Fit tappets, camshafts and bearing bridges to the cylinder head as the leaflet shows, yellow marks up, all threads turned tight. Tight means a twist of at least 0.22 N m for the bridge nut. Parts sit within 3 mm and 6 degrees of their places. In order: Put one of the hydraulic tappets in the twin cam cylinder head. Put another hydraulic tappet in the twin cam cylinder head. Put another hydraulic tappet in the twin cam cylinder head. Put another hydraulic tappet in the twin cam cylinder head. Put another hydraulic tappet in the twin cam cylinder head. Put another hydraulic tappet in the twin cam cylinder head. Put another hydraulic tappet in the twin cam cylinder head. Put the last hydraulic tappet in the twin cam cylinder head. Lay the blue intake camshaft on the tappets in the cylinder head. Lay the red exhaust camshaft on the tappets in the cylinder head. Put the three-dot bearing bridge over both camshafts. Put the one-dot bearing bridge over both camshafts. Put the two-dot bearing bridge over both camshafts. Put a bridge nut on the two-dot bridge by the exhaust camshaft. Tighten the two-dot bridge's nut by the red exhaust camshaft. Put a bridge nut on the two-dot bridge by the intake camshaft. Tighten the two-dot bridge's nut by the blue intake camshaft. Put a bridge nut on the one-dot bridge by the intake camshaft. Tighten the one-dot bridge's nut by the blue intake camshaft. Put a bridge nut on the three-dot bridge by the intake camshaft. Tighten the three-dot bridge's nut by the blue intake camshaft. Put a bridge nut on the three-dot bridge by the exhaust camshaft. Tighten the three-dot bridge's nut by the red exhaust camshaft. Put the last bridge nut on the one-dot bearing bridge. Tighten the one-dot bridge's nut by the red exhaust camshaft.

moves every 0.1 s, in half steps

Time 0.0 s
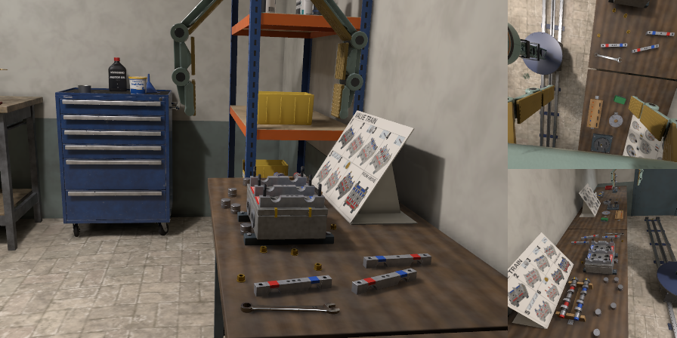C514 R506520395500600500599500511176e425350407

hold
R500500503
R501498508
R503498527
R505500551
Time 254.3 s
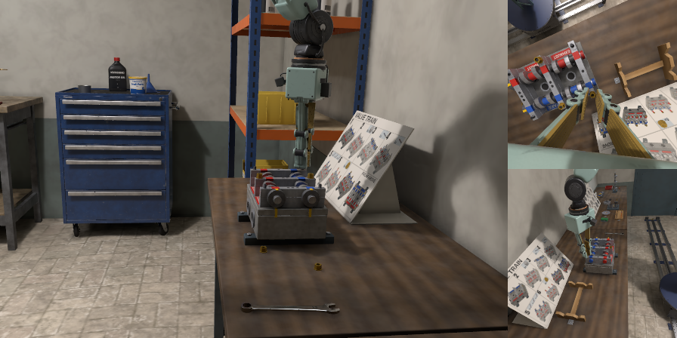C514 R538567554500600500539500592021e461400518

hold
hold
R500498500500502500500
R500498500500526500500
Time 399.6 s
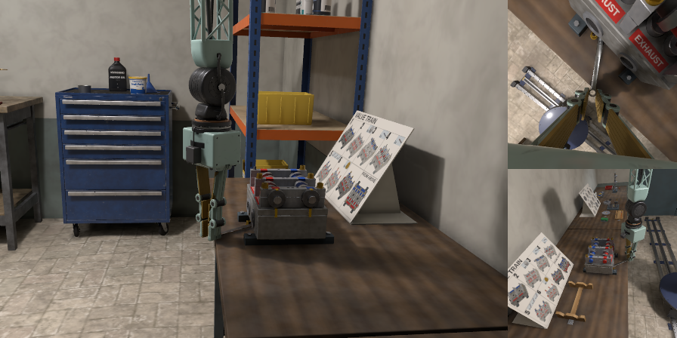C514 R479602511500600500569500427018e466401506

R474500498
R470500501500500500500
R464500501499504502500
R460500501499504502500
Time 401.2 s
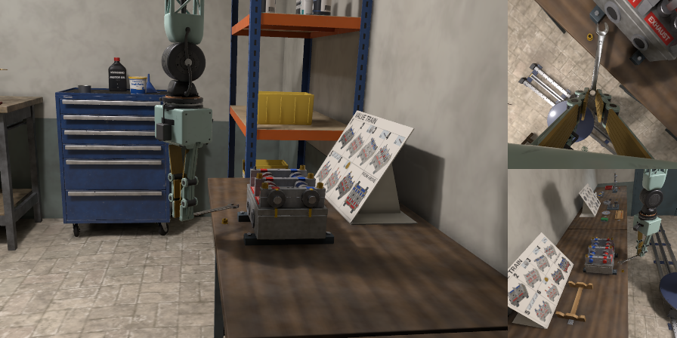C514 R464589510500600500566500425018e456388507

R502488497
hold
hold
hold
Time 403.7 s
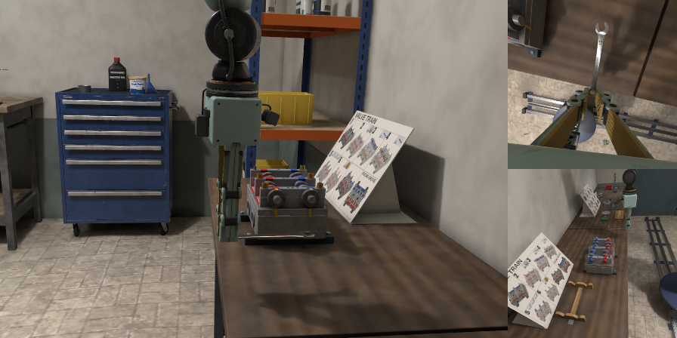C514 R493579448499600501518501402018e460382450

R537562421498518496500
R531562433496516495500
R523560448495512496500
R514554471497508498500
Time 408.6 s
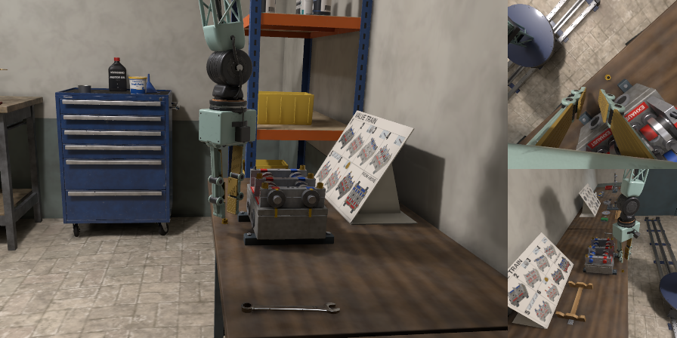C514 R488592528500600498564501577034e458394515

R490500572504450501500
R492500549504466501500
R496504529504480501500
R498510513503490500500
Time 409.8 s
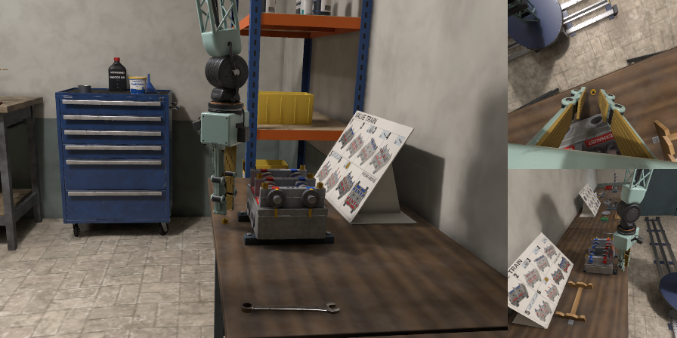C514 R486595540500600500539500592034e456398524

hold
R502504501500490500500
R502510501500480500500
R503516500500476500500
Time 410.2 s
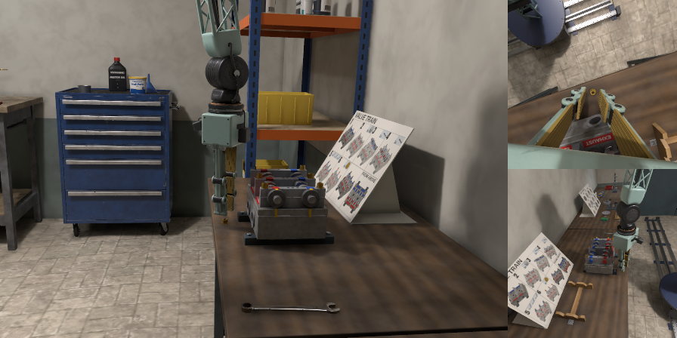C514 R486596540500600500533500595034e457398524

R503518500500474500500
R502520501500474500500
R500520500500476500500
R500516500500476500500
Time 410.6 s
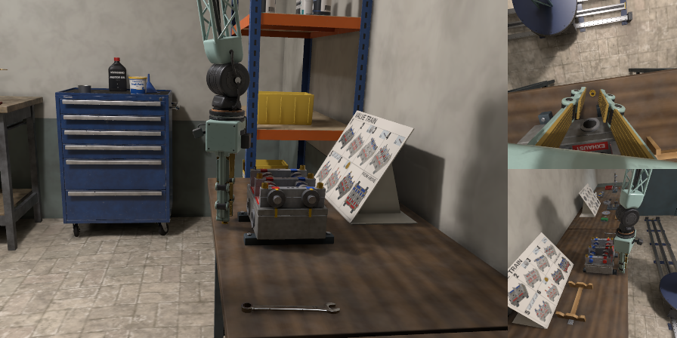C514 R487600540500600500514500599034e459402525

R500514500500474500500
R500512500501474498500
R500510500501478498500
R500504500500486500500
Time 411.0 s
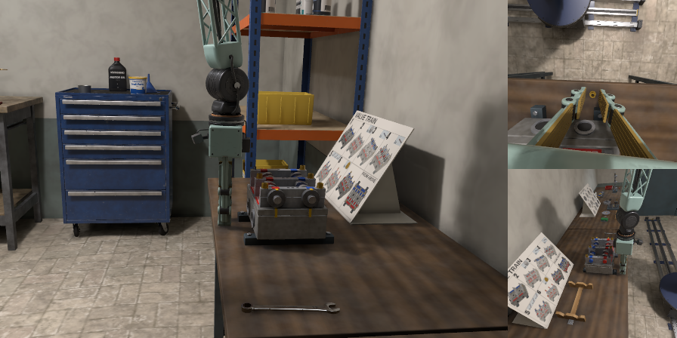C514 R487603540500600500496500600034e460404526

R500500500
hold
R500500500500500500466
R500500500
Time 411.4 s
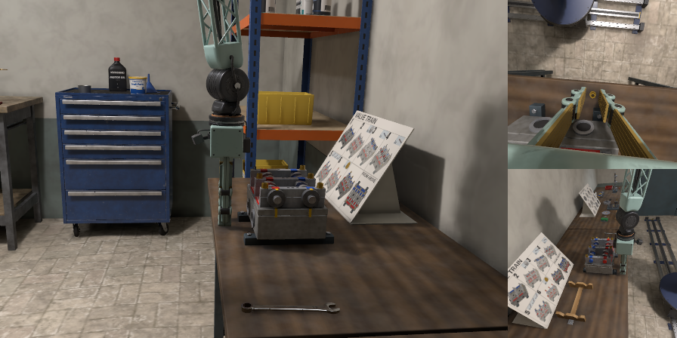C514 R487603540500600500493500600034e460404526

hold
hold
hold
hold
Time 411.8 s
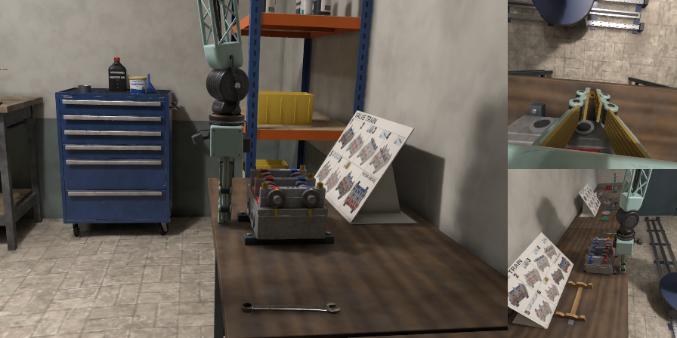C514 R487603540500600500493500600012e460404526

hold
hold
R500494500
R500482500
R500456500
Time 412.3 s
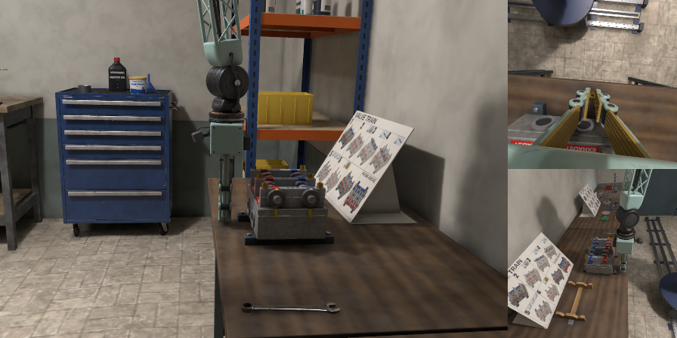C514 R487600540500600500493500600012e459403525

R500434500
R500416500
R503408502
R514406508499496502500
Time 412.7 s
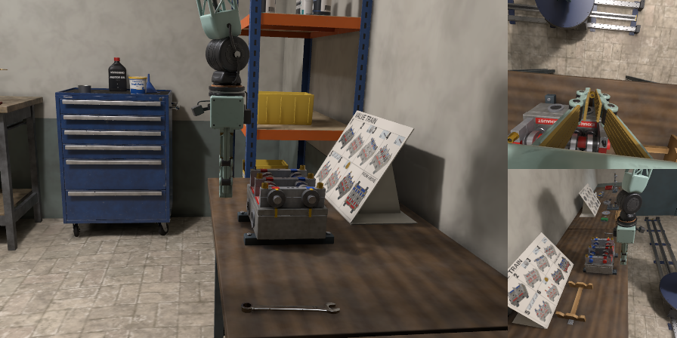C514 R487582540501600500493500600012e451389520

R527408514499490502500
R542416523499484502500
R555422530499480502500
R563440533500478500500
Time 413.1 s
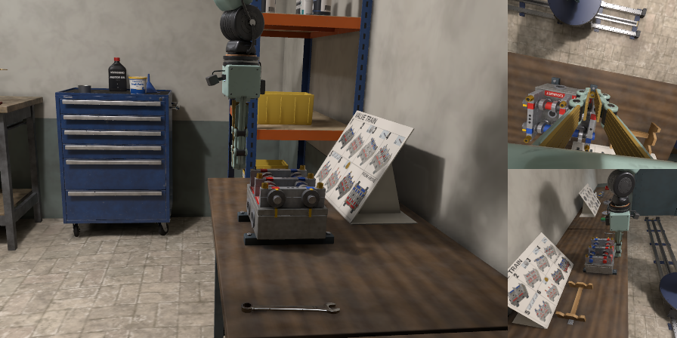C514 R497565545500600500481500598012e443379516

R559458531500480500500
R547480524500484500500
R533498516501488498500
R517512510
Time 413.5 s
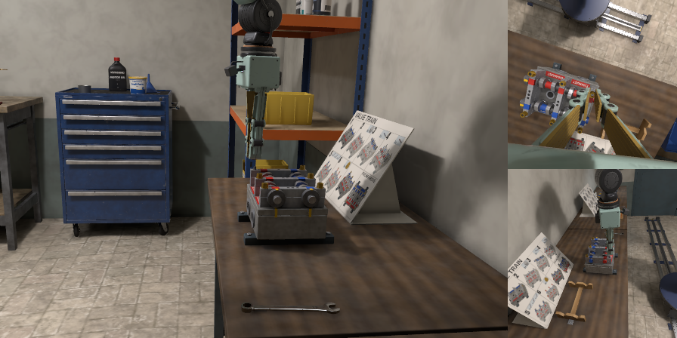C514 R505561549500600499470501596012e444381517

R506518505
R502516501
hold
R498504499
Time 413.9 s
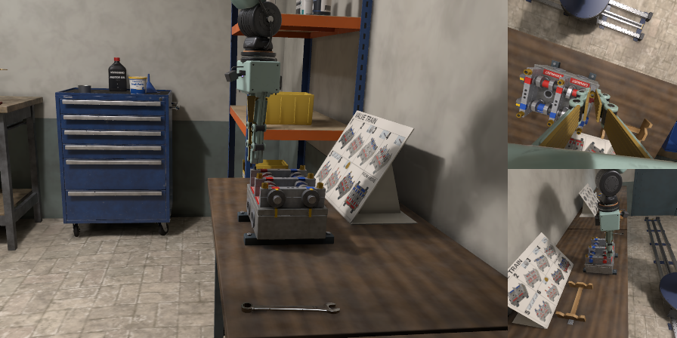C514 R506564550501600500470500596012e446382518

hold
R500502500
hold
hold
R500504500
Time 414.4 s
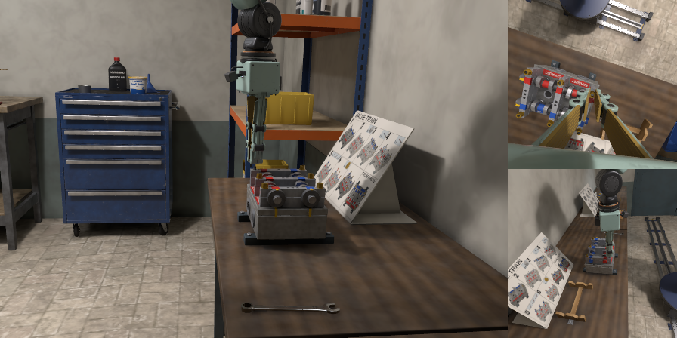C514 R506564550501600500470500596012e446383518

R500508500
R500512500
R500512500
R500510500
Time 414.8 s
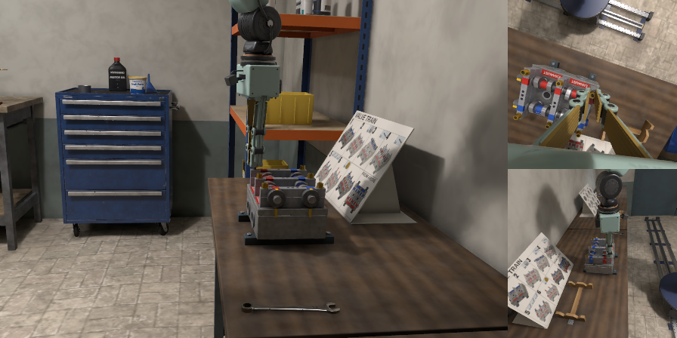C514 R506566550500600500470500596012e447384518

R500508500500504500500
R501504498500532500500
R501504498500564500500
R501504498500580500500
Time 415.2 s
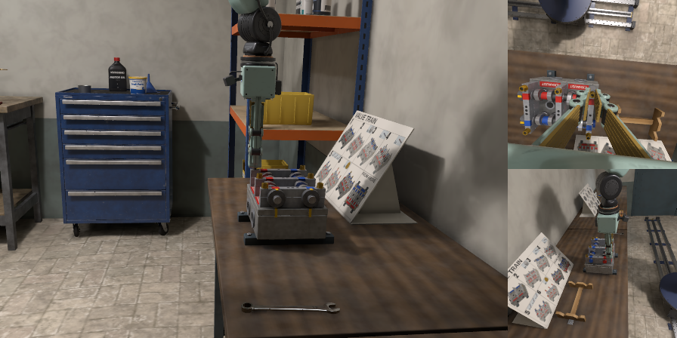C514 R506567550500600500500500600012e447384518

R500504500500582500500
R500504500500582500500
R501504498500582500500
R501502498500584500500
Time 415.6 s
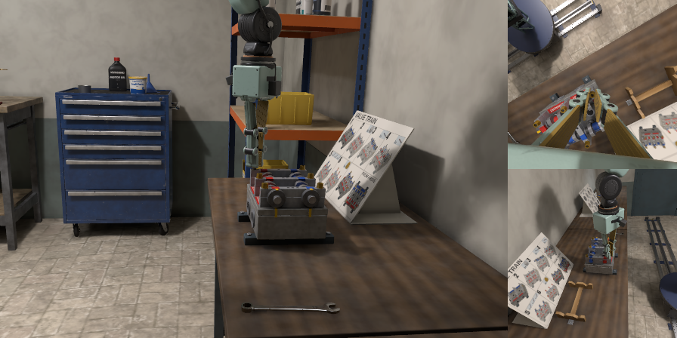C514 R506567550500600500557500582012e447384518

R501502498500584500500
R501502498500582500500
R501502498500582500500
R501502498500582500500
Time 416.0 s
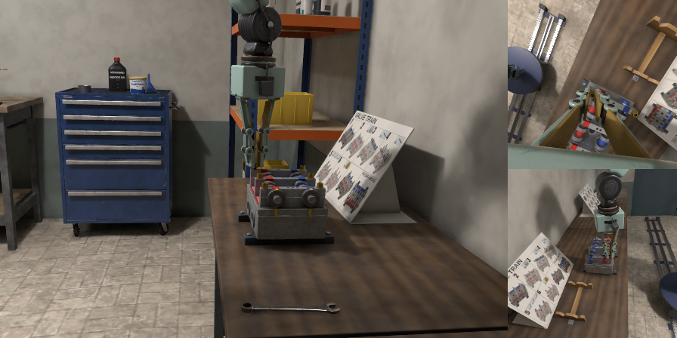C514 R506567550500600500594500535012e447384518

R501502498500582500500
R500502497500582500500
R500502497500584500500
R500502497500584500500
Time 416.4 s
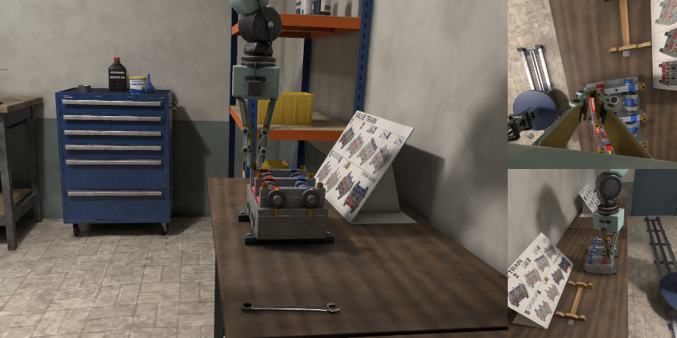C514 R506567550500600500597500475012e447384518

R500502497500582500500
R500502497500582500500
R500502497499582502500
R498502499499582502500
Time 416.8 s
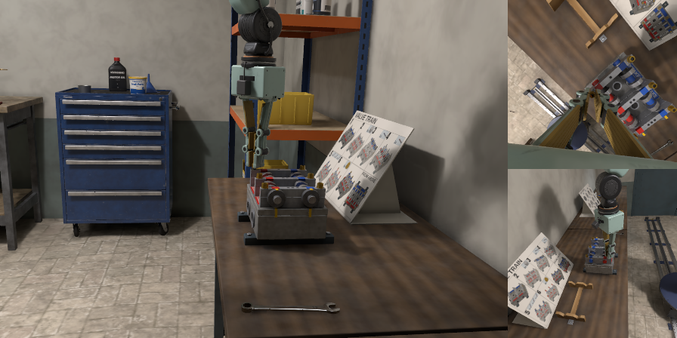C514 R506567550500600500566500425012e447384518

R498502499500584500500
R498502499500582500500
R498502499500582500500
R498502499499582502500
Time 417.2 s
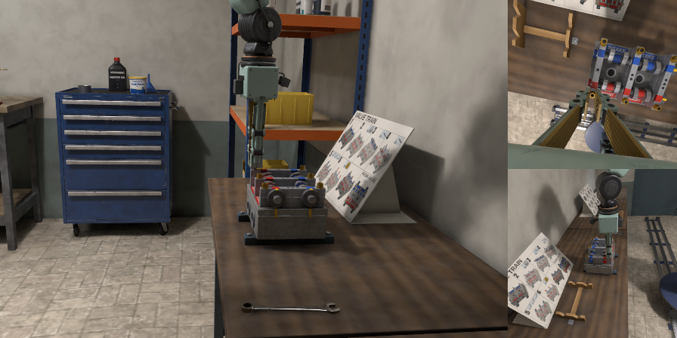C514 R506567550501600500511500401012e447384518

R498502499500582500500
R498502499500582500500
R498502499500584500500
R498502499502582501500
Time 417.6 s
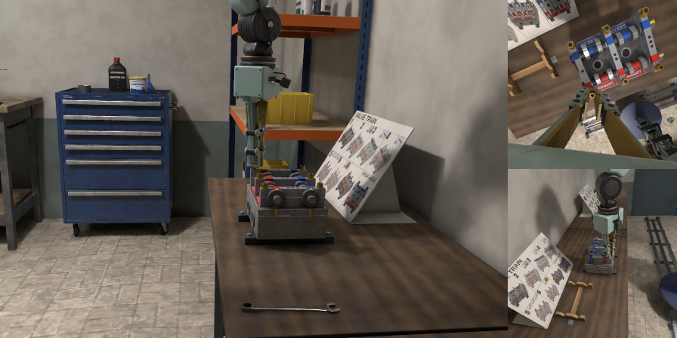C514 R506567550501600500453500412012e447384519

R498502499502582501500
R498502499500582500500
R500502500499582502500
R499502502500582500500
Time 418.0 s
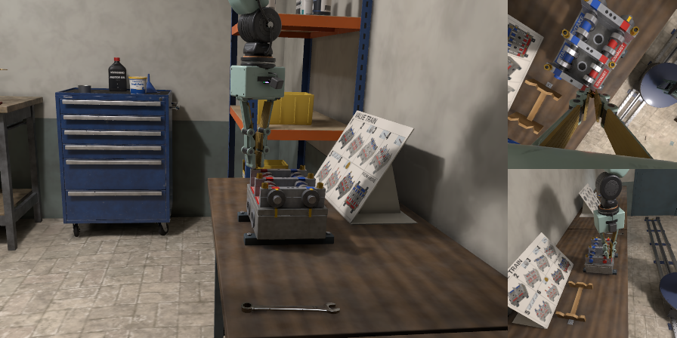C514 R506567550500600500411500454012e447385519

R500502500502582501500
R500502500500582500500
R500502500500582500500
R499502502500582500500
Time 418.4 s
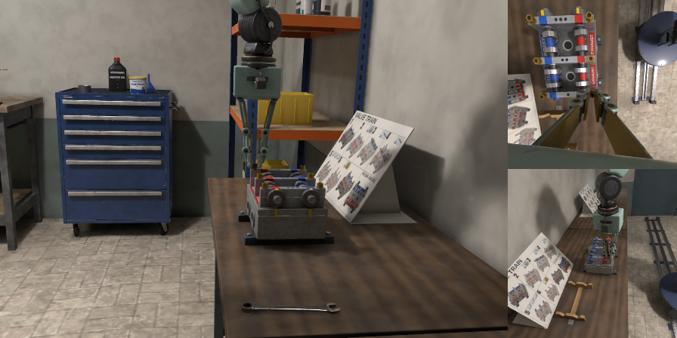C514 R506567550500600499401500513012e447385519

R500502500501582498500
R500502500500580500500
R500502500500580500500
R500502500500576500500
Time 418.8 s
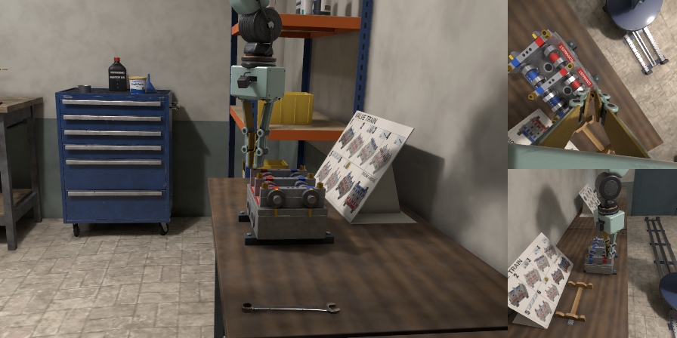C514 R506567550500600500425500567012e447385519

R500502500501548498500
R500502500500518500500
hold
hold
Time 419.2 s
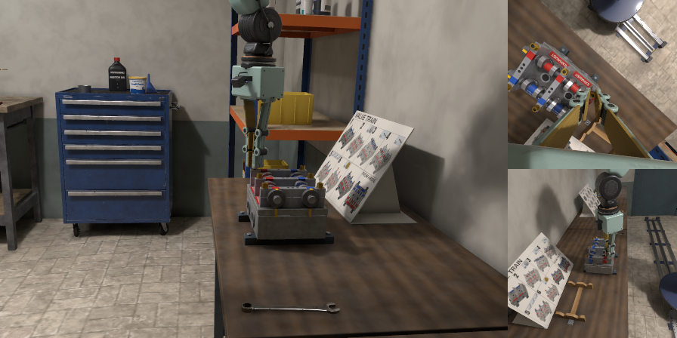C514 R506567550500600500436500577012e447385518

R500502500500498500510
R500502500500498500508
hold
hold
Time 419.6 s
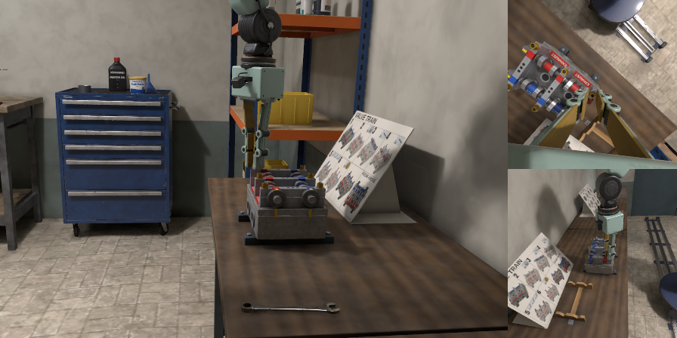C514 R506567550500600500436500577021e448385519

R500498500500494500500
R500498500500466500500
R500500500500434500500
R500500500500418500500
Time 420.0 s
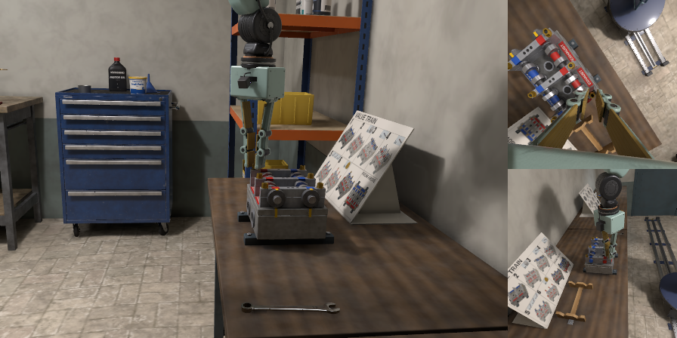C514 R506567550500600500419500559020e447385519

R500500500500416500500
R500500500500418500500
R500500500500416500500
R500500500500416500500
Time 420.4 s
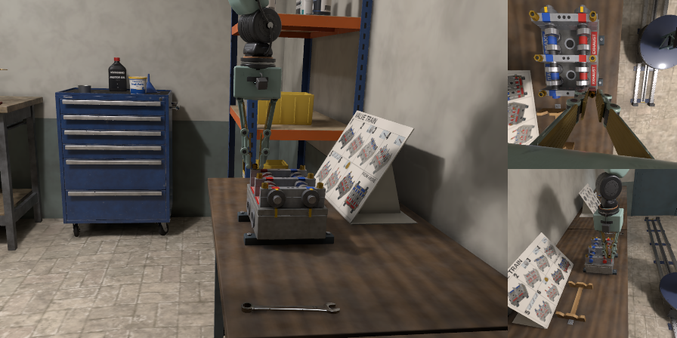C514 R506567550500600500400500493020e447385519

R500500500500416500500
R500500500500416500500
R500500500500418500500
R500500500500418500500
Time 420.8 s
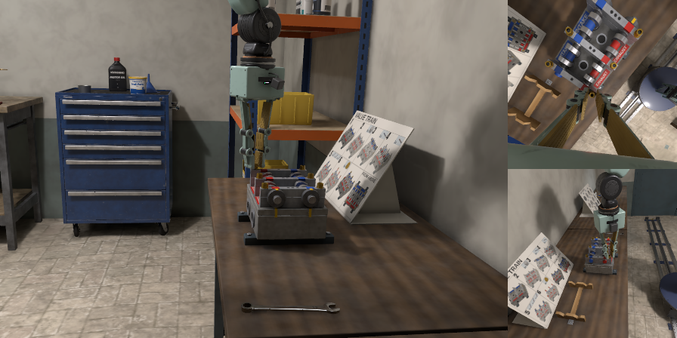C514 R506567550501600500423500437020e447385518

R502500501499416502500
R500500500499416502500
R500500500500418500500
R500500500500418500500
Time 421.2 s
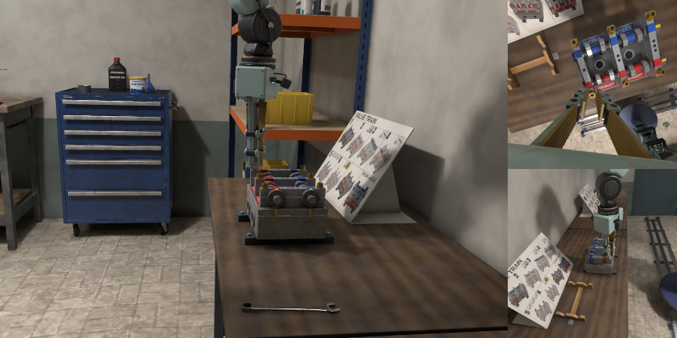C514 R506567550500600500466500406020e448385519

R500500500500416500500
R500500500500416500500
R500500500500416500500
R500500500500418500500
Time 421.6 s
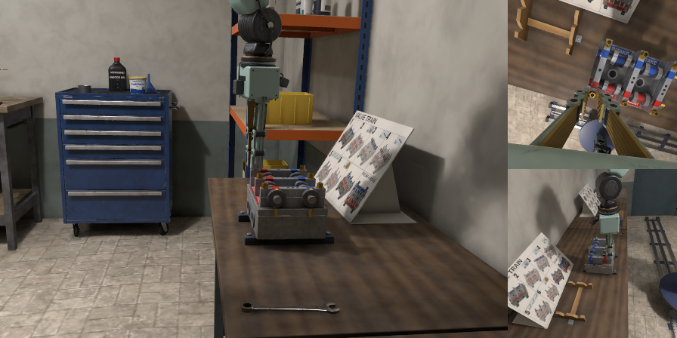C514 R506567550500600500535500406021e447385518

R500500500500418500500
R500498500500416500500
R500500500500416500500
R500500500500416500500
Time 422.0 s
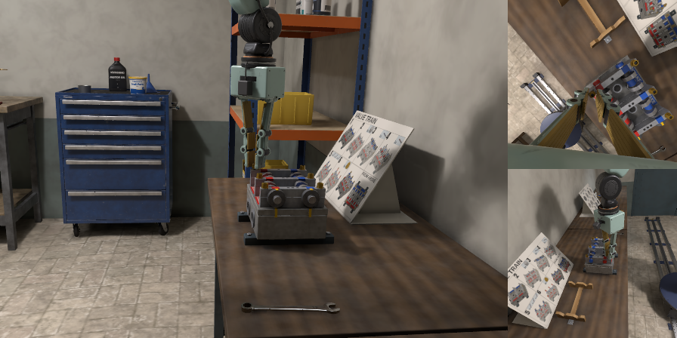C514 R506567550500600500583500444020e447385518

R500500500500416500500
R500500500500418500500
R500500500500418500500
R500500500500418500500
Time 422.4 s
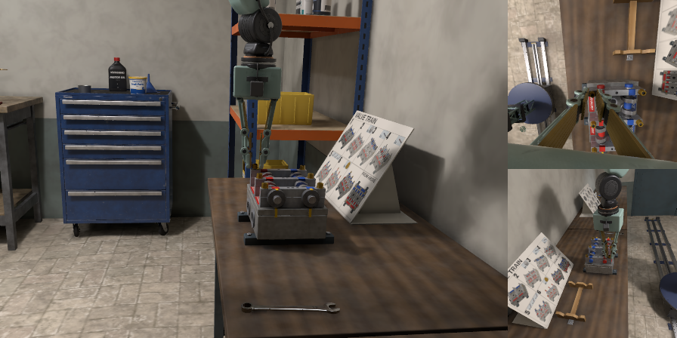C514 R506567550500600500600500502020e448385518

R500500500500416500500
R500500500500416500500
R500500500500416500500
R500500500500416500500
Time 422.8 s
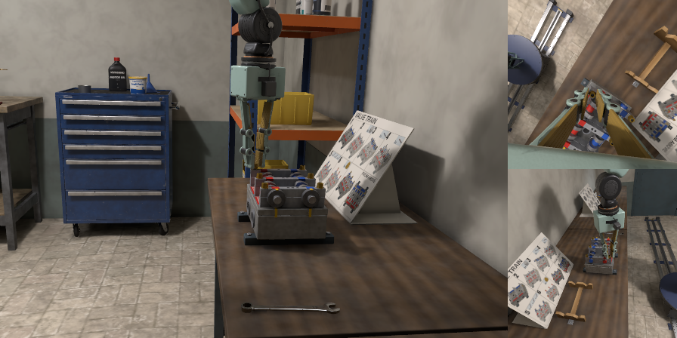C514 R506567550500600500580500560020e448385518

R500500500500418500500
R500500500500418500500
R500498500500426500500
R500500500500458500500
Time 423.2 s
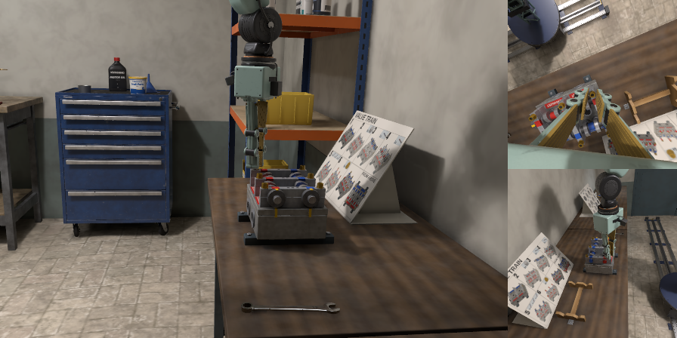C514 R506567550500600500536500593020e447385518

hold
R500500500500500500500
R500500500500500500480
hold
hold
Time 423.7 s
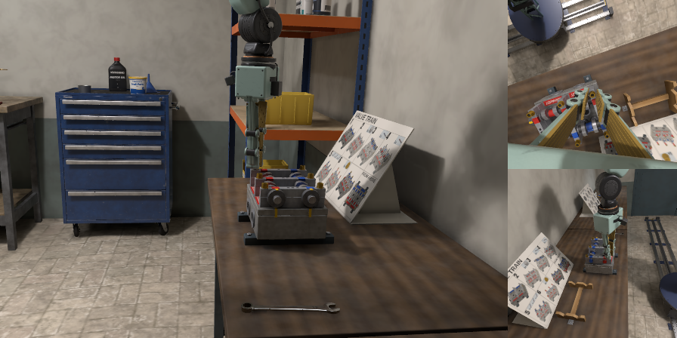C514 R506567550500600500534500594017e447385518

hold
hold
hold
R501500498500512500500
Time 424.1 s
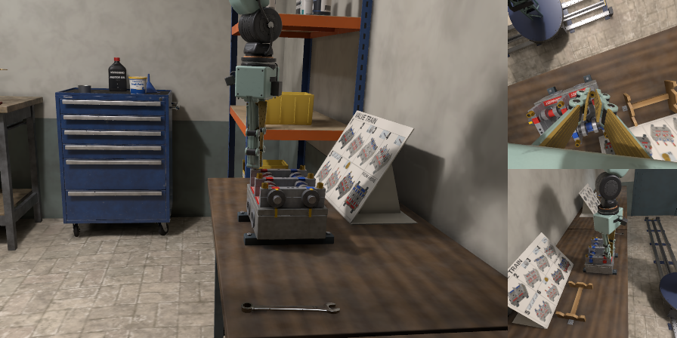C514 R506567550500600500534500594012e448385518

R500500500500542500500
R500500500500570500500
R500500500500582500500
R501500498500584500500
